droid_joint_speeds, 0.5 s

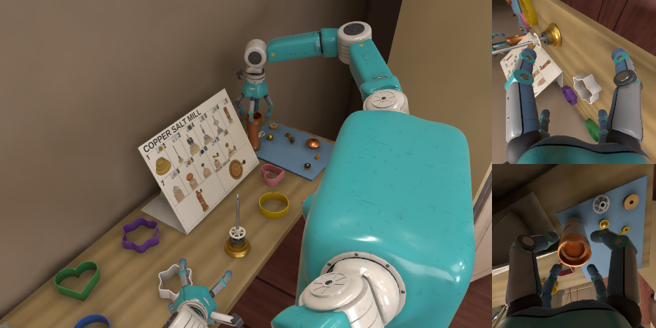R joints 74 87 -82 88 -79 77 6, 455 -509 968, 0 0 -100, -99 -17 0, 66, tips 0 -39 123, 40 0 123, 0 40 123, -40 0 123. L joints 61 77 -94 135 26 -11 72, 339 144 910, 28 -77 -58, -66 28 -70, 126, tips 0 73 123, 73 0 123, 0 -73 123, -73 0 123. Torso joints 458. Base. Camera 56 627 1697, 28 -74 -62, -93 -36 1

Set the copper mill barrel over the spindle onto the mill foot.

[-0.04, -0.02, -0.01, 0.00, -0.02, -0.05, 0.01, 0.74, 0.000, 0.019, -0.004, -0.028, 0.000, -0.008, 0.000, -0.025, -0.007, 0.028, 0.000, -0.008, 0.00, 0.00, 0.00, 0.00, 0.00, 0.00, 0.00, 0.00, 0.000, 0.000, 0.000, 0.000, 0.000, 0.000, 0.000, 0.000, 0.000, 0.000, 0.000, 0.000, 0.000, 0.000, 0.000, 0.000]
